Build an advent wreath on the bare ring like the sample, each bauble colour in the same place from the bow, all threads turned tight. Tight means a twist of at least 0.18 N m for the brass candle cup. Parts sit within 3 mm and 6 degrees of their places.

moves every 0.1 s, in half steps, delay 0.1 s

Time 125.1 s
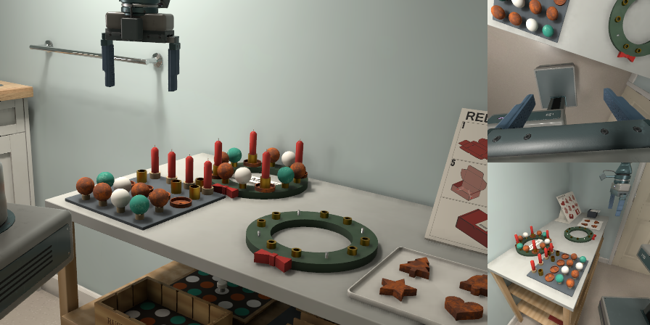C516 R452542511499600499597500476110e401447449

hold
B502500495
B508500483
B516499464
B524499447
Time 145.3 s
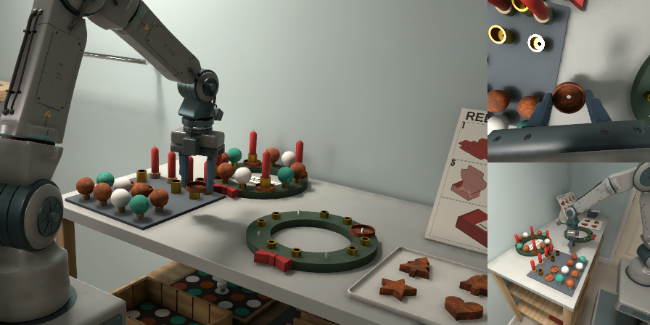C516 R479605556499600501591501458050e427498503

R583502424498540499500
R583502424498542499500
R583502424500540500500
R583502424500540500500
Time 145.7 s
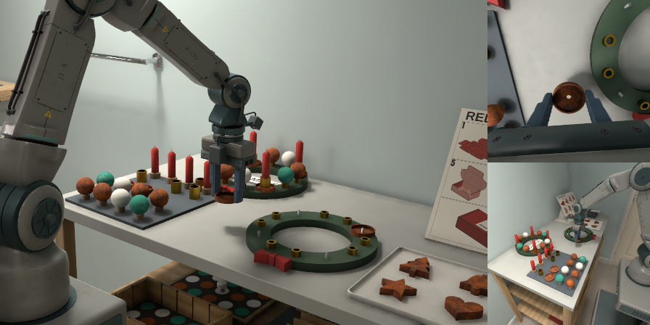C516 R496605540500600500575500434050e433499502

R584502422500540500500
R581504423500540500500
R583504424500540500500
R583506424498540499500e550524514
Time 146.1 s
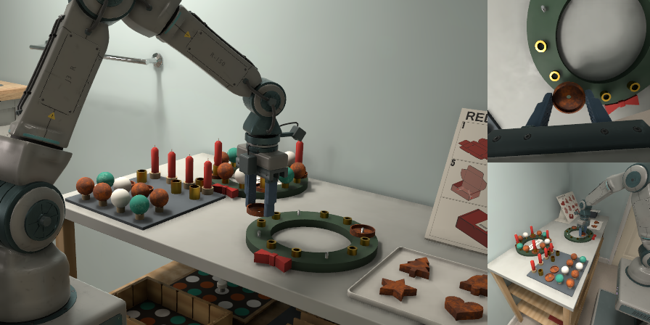C516 R513606525499600501553501415050e442502503

R583510424498540499500e553528513
R580512425500540500500e558532509
R578512428500538500500
R571512436500534500500
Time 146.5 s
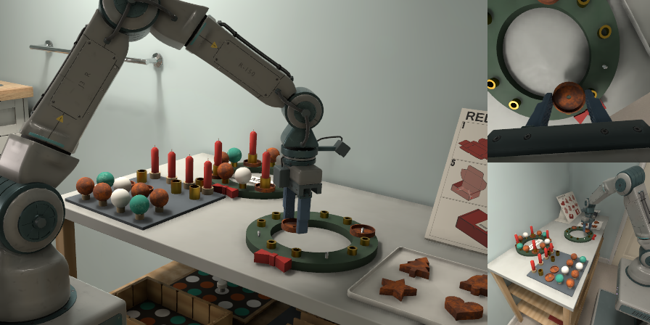C516 R530608509499600500527501404050e454509505

R551518454498524499500
R530524469501514498500
R512518488501506498500
hold
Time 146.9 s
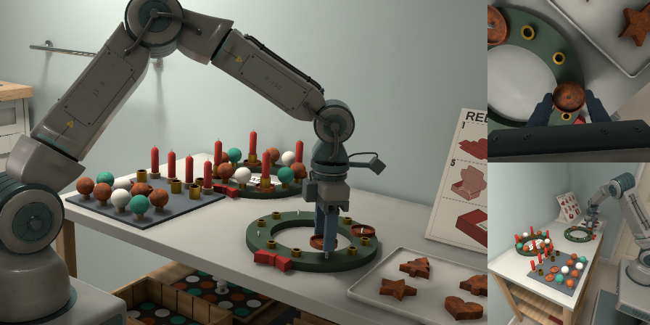C516 R540612501500600501512501401050e461513504

R500500500
hold
hold
R503502499
R505506499
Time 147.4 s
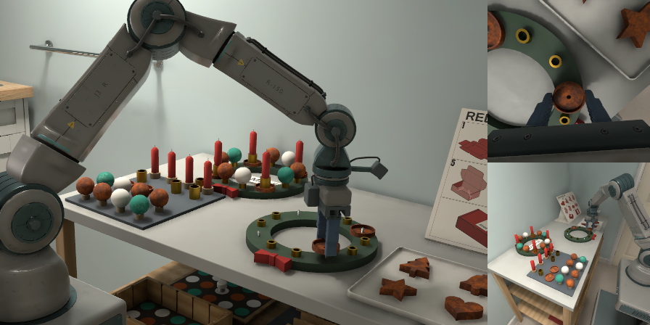C516 R540613501500600501512501401050e462513504

R505510499
R502512501
R499512502
R500512500
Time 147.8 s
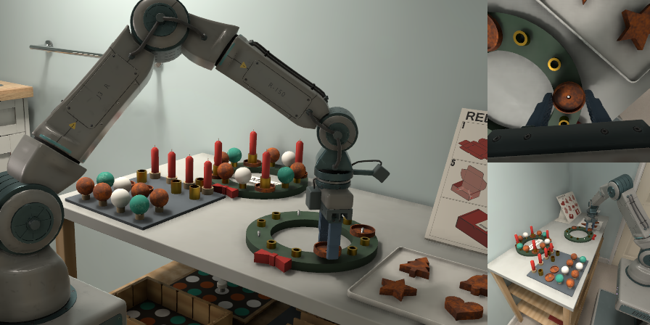C516 R540615500500600501512501401050e463514505

R500512500
R500510500
R499506502
hold
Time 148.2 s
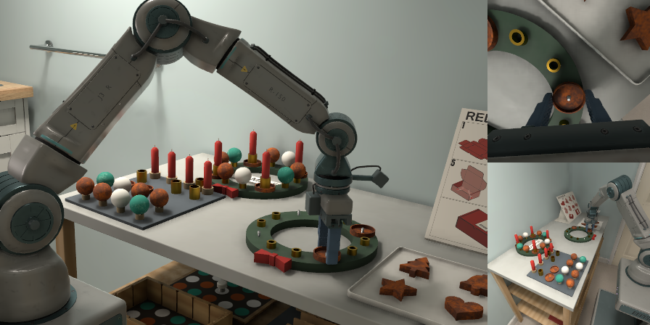C516 R541617500500600501512501401050e464515505

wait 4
R499502502
hold
hold
R499502502500500500510
hold
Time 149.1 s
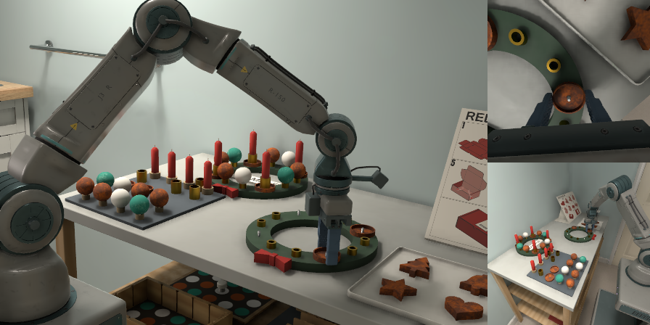C516 R540617501500600500512500401055e464515505

hold
hold
R501490498
R500476500
R486464512
